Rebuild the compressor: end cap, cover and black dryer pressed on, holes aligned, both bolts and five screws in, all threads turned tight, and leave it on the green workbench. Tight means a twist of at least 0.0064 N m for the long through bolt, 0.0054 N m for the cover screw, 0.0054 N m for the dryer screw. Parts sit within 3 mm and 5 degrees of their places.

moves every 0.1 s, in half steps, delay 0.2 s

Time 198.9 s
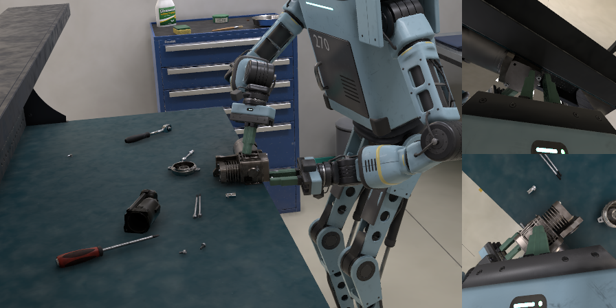C521 R503660669481590461410500543000e503629764 L519677666401499490510528404018e624641626

L500502500408500487500
L500500500390500485500
L498500499387500486500e500500500
L498500499385500485500
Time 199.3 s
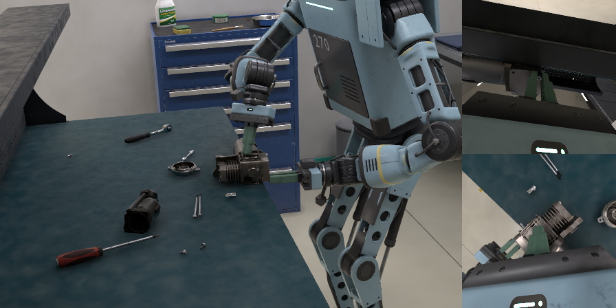C521 R503660669481590461410500543000e503629764 L519677666401500490510472405009e625642626

L499500497385500485500
L499500497387500486500
L499500497387500486500
L499500497387500486500
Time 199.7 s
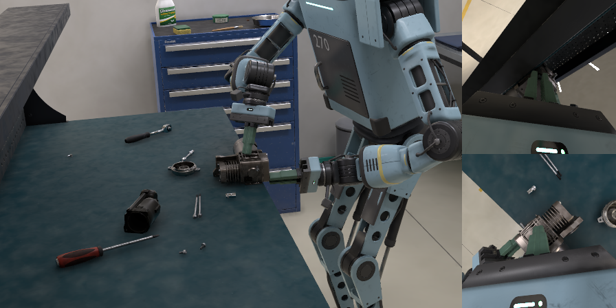C521 R503660669481590461410500543000e503629764 L519677666400500490505413450009e625642627

L499500497384500487500
L499500497384500487500e502502504
L499500497387500486500
L499500497387500486500
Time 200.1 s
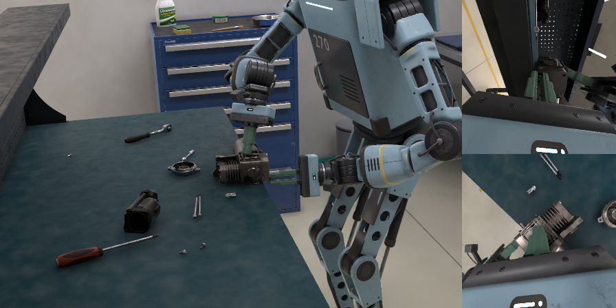C521 R503660669481590461410500543000e503629764 L519677666400500490497406535009e627642628

L501500498386500488500
L501500498386500488500
L501500498387500486500
L501500498387500486500e506500506
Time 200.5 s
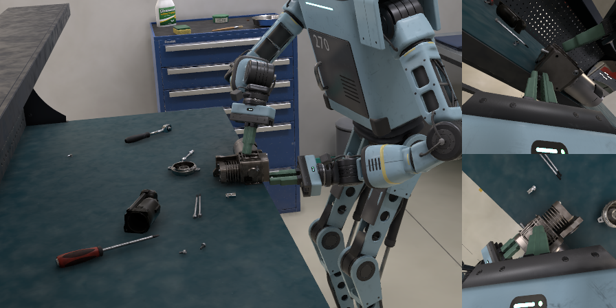C521 R503660669481590461410500543000e503629763 L519677666400500490491477597009e628643630

L501500498386500488500
L501500498384500487500
L501500498385500485500
L501500498387500486500
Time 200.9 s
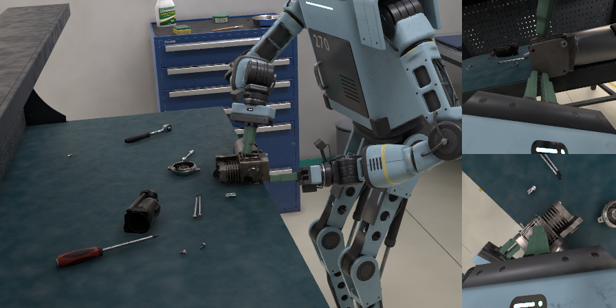C521 R503660669481590461410500543000e503629764 L519677666400500490492550586009e629643631

L501500498402500488510
L501500498482500499509
L501500498569500509500e490496485
L500502500607500512500
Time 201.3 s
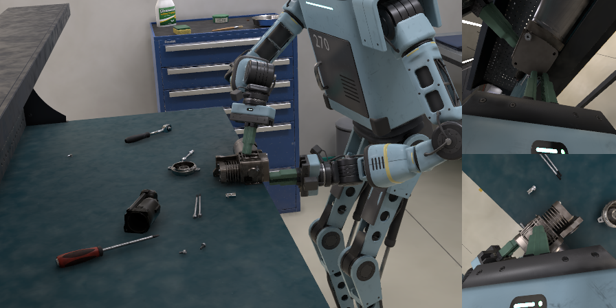C521 R503660669481590461410500543000e503629764 L519677666401500490497595531017e632644634

L498502499613500514500
L498502499615500515500
L498502499615500515500
L498500499613500514500
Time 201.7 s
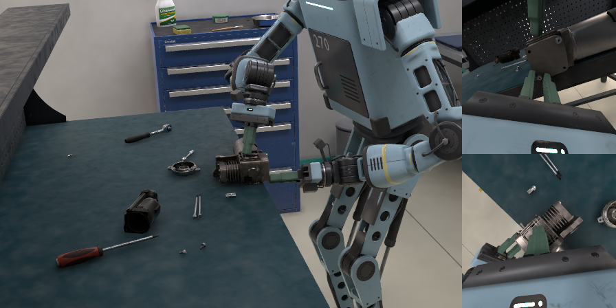C521 R503660669481590461410500543000e503629764 L519677666400500490491535593018e629643631

L498500499613500514500
L498502499616500513500
L498502499615500515500e489496487
L500500500613500514500
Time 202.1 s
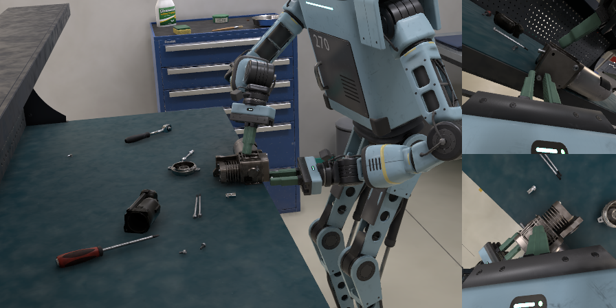C521 R503660669481590461410500543000e503629764 L519677666401500490491450586018e628642630

L498500499613500514500
L498500499615500515500
L498502499615500515500
L498502499613500514500
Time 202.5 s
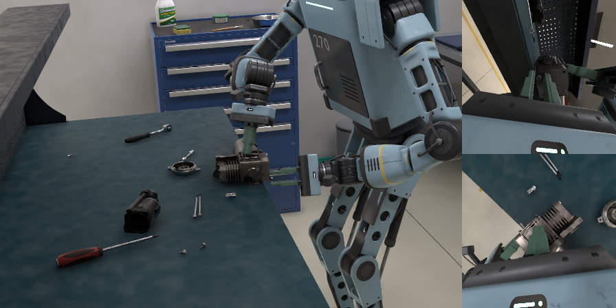C521 R503660669481590461410500543000e503629764 L519677666401500490497404529018e626642628

L498500499613500514500
L500500500613502514500
L500502500615502515500e493496489
L499502497616500513500
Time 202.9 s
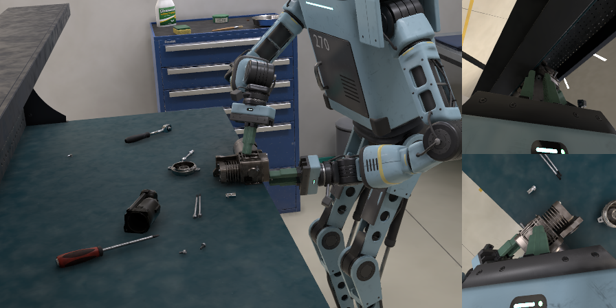C521 R503660669481590461410500543000e503629764 L519677666401500490507423437018e625642627

L498500496614500512500
L498500499613500514500
L499502502606500514500
L500502500567500509500
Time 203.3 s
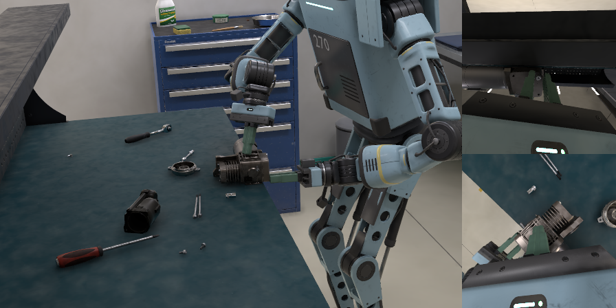C521 R503660669481590461410500543000e503629764 L519677666401500490510499401018e624641626

L498500499524500503500
hold
hold
L499502497450500494482
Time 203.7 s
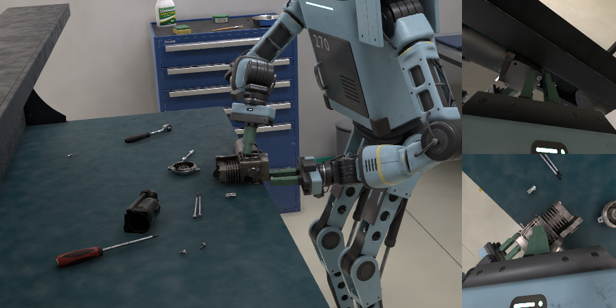C521 R503660669481590461410500543000e503629764 L519677666401500490510529405018e624641626

L499502497401500487500e499498497
L499502497385500485500
L499502497385500485500
L499502497387500486500
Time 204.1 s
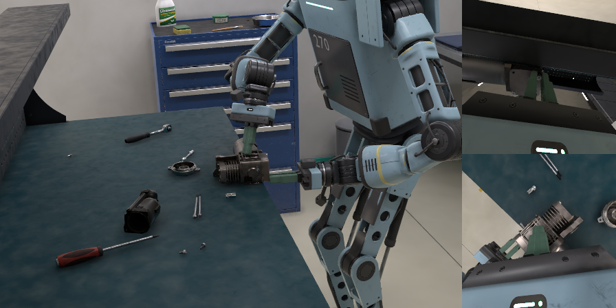C521 R503660669481590461410500543000e503629764 L519677666400500490510481402009e624641626

L499502497387500486500
L499502497385498485500
L499502497385498485500
L499502497387500486500e502500501
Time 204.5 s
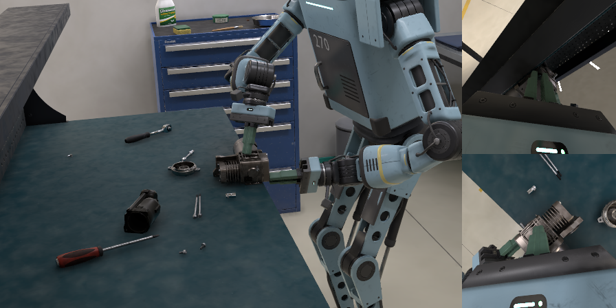C521 R503660669481590461410500543000e503629764 L519677666400500490505413451009e625641627

L500500496387500486500
L500500496385500485500
L500500496387498486500
L500500496386498488500
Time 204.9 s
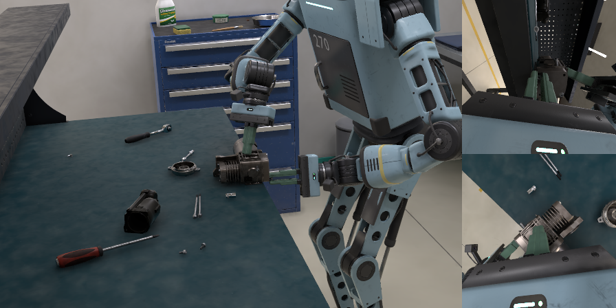C521 R503660669481590461410500543000e503629764 L519677666400500491495411545009e626642628

L500500496386500488500
L499500497387500486500e504502505
L499500497387498486500
L499500497387498486500
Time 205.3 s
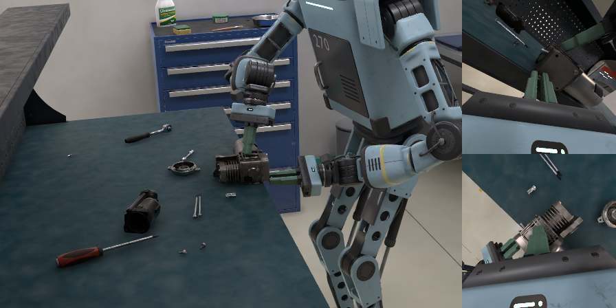C521 R503660669481590461410500543000e503629764 L519677666400500490491477597009e628642630

L499500497385500485500
L499500497385500485500
L499500497387500486500
L501500498387500486500
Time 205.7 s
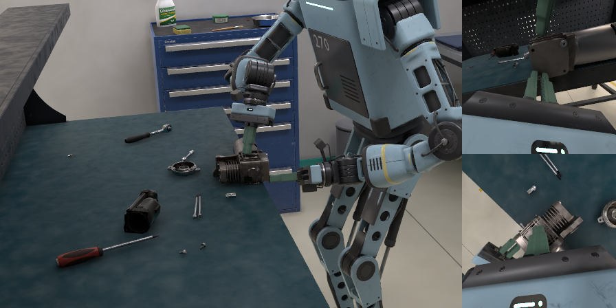C521 R503660669481590461410500543000e503629764 L519677666401500490492551586009e629643631

L501500498402500488510e506500506
L501500498482500499509
L501502498568500508500
L498502499607500512500
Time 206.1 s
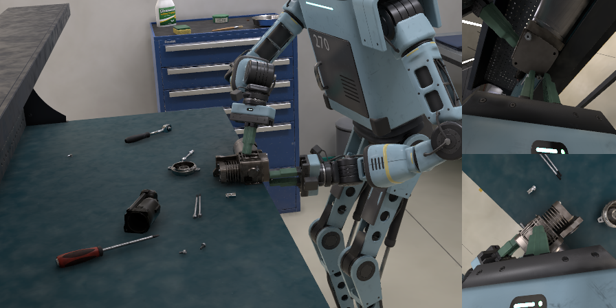C521 R503660669481590461410500543000e503629764 L519677666401500490496593536018e631643633

L498500499615500515500
L498500499615500515500
L498502499613500514500
L498500499613500514500
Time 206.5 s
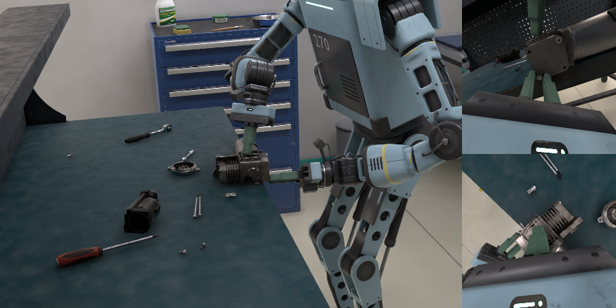C521 R503660669481590461410500543000e503629764 L519677666401500490491535593018e629643631

L498502499615500515500e489498487
L498502499615500515500
L498502499613500514500
L498500499613500514500
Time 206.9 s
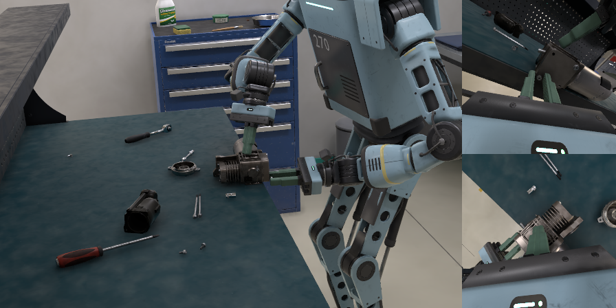C521 R503660669481590461410500543000e503629764 L519677666401500490491451587018e627642629

L498500499615500515500
L498500499615500515500
L498502499613500514500
L498502499613500514500e490496489
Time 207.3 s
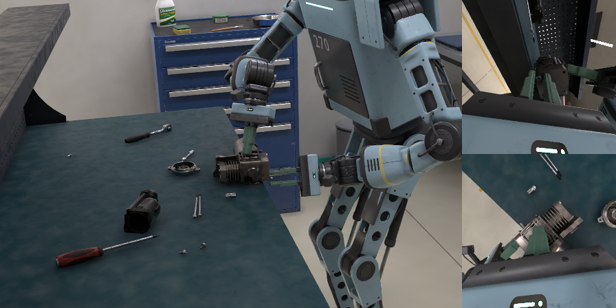C521 R503660669481590461410500543000e503629764 L519677666401500490497404529018e626642628

L498500499614500512500
L500500500616502513500
L501502498615500515500
L499502497613500514500
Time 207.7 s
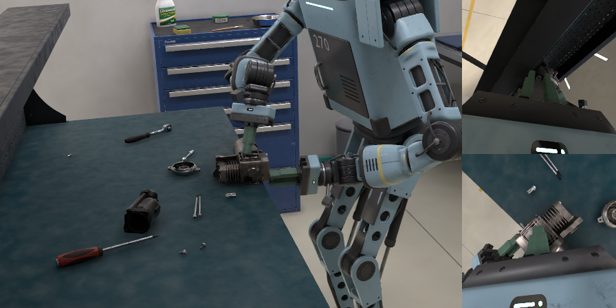C521 R503660669481590461410500543000e503629764 L519677666400500490506423437018e625641626

L498502499613500514500
L498500499615500515500
L498500499607500512500
L498502499566500507500e492498493
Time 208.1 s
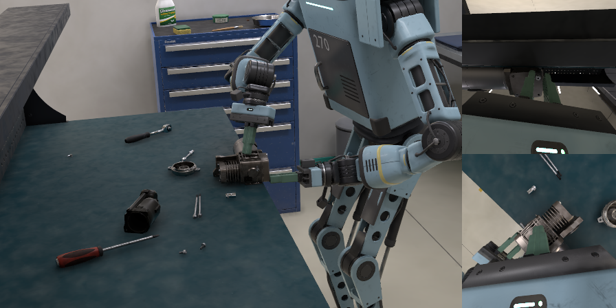C521 R503660669481590461410500543000e503629764 L519677666401500490510499401018e624641626

L500502500524500503500
hold
hold
L498500499450500494482
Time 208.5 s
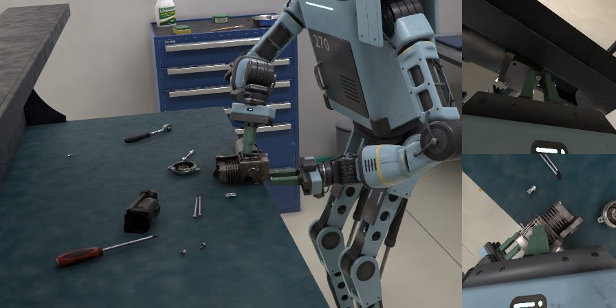C521 R503660669481590461410500543000e503629764 L519677666401500490510528405018e623641625

L497500501402500488500
L497502501387500486500
L498502499387500486500
L498502499387500486500
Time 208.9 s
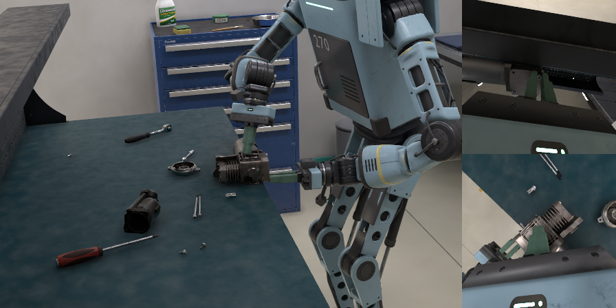C521 R503660669481590461410500543000e503629764 L519677666401500490510481402009e624641626

L498502499387500486500
L499502497385500485500
L499502497385500485500e502500501
L499500497387498486500
